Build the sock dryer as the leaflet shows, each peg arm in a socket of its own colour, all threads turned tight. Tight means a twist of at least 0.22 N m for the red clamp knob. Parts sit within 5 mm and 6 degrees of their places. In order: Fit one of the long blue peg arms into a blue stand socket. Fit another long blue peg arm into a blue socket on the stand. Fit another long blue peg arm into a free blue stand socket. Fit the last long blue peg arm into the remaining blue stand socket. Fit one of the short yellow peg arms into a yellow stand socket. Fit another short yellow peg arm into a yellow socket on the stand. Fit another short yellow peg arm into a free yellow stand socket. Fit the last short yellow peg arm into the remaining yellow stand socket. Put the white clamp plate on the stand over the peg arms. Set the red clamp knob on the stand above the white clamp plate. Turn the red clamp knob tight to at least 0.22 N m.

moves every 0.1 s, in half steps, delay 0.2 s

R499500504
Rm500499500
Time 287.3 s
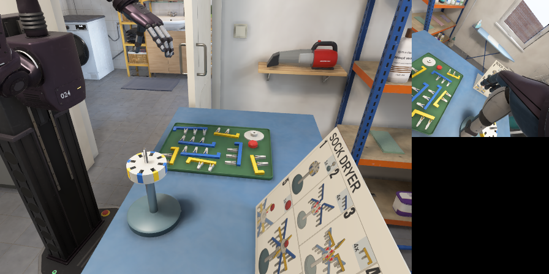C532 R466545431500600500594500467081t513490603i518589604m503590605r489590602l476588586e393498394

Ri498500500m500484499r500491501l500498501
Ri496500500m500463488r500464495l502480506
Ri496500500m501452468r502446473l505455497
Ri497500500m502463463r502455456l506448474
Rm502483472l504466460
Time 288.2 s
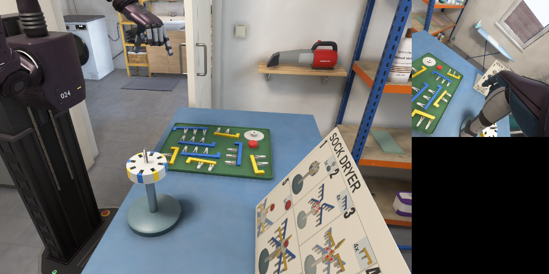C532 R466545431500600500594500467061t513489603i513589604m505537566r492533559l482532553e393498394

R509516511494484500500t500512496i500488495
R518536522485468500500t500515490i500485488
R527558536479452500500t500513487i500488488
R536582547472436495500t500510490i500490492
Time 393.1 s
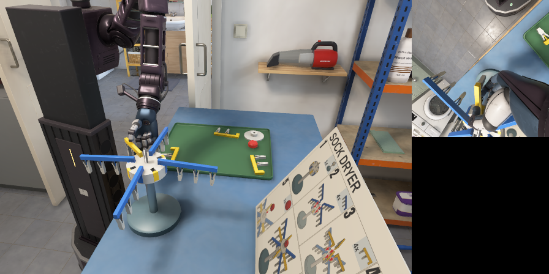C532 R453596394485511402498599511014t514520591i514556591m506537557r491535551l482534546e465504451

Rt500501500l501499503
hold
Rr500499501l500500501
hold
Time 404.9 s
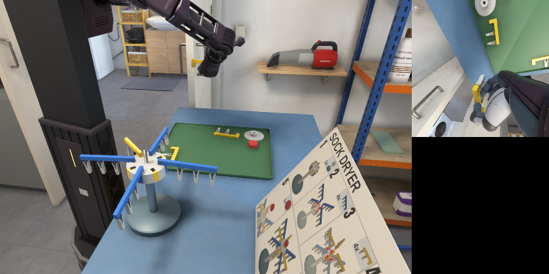C532 R501571490468506595496600492004t515526590i516546592m506538554r491536548l482535543e460507435

B463486467
B453483458
R494498492 B447481453
B446481452
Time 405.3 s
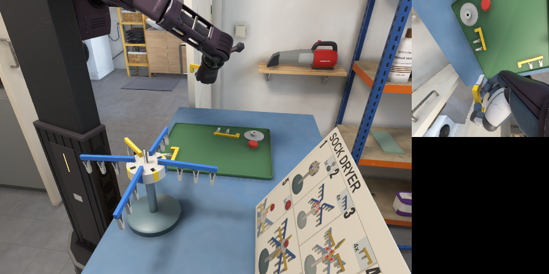C532 R500572470475506597495600492004t515526590i516547592m506538554r491535548l482535544e456508421

B450482455
B457485461
B466488469
B479492480
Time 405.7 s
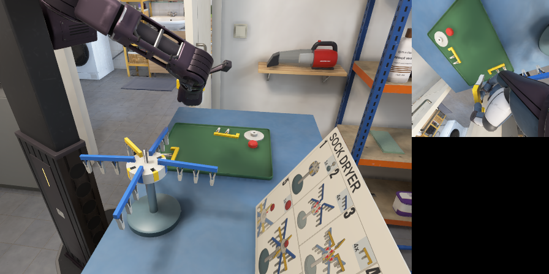C532 R490571430489506599495600494004t515526590i516547592m506538554r491535548l482535544e440508389

B490496491
B492494491
B483487481
B469479469
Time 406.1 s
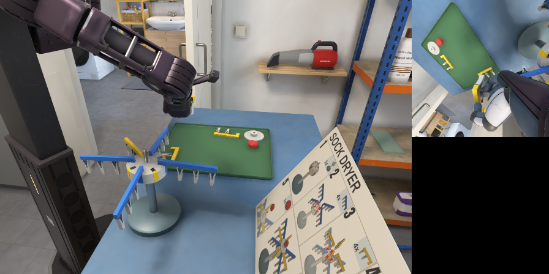C532 R485571416494506600494600494004t515526590i516547592m506538554r491535548l482535544e432507374

B458473459
B453469452
B451467449
B453469452
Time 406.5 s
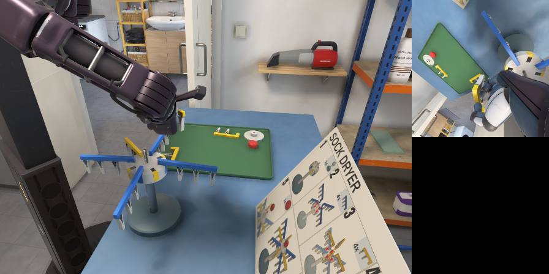C532 R479572389504506600494600494004t515526590i516547592m506538554r491535548l482535544e423508356

B458472458
B468479467
B479486479
Rt500502499i501495497m500499501 B491494491
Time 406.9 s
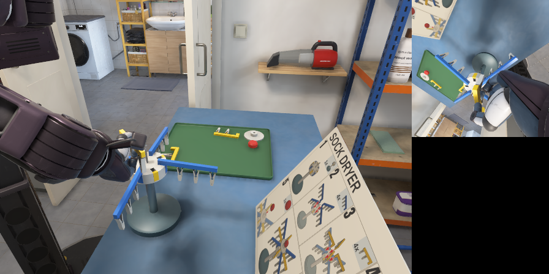C532 R465571353517506598493600495004t515526590i516547592m506538554r491535548l482535544e404507328

hold
hold
hold
hold
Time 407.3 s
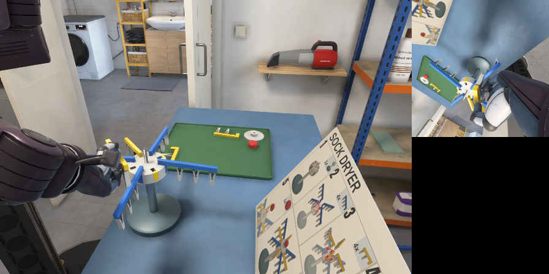C532 R462571348520506598493600495003t515526590i517546592m506537555r491535548l482535544e399507320

hold
hold
hold
R502500507
